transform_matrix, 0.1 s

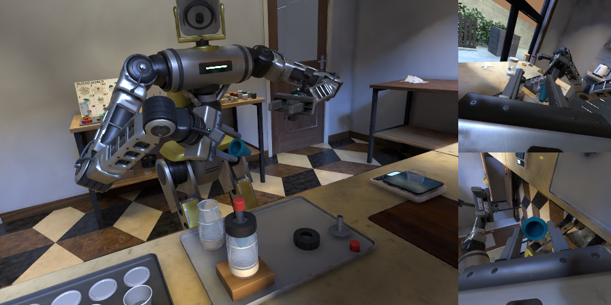R 355 -121 221, -13 84 -52, 29 -47 -83, 46. L 366 27 291, 45 -89 8, -89 -44 12, 43. Base. Camera 890 -473 429, -80 51 -33, 56 83 -8
right matrix: 0.949 0.289 -0.129 0.355 0.258 -0.470 0.844 -0.121 0.184 -0.834 -0.521 0.221; gripper: 0.046
left matrix: 0.071 -0.888 0.454 0.366 0.128 -0.443 -0.887 0.027 0.989 0.121 0.082 0.291; gripper: 0.043
base: 0.000 0.000 0.000

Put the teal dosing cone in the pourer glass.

right matrix: 0.948 0.291 -0.126 0.356 0.268 -0.522 0.810 -0.127 0.170 -0.802 -0.573 0.220; gripper: 0.044
left matrix: 0.091 -0.868 0.488 0.378 0.080 -0.482 -0.873 0.034 0.993 0.118 0.025 0.292
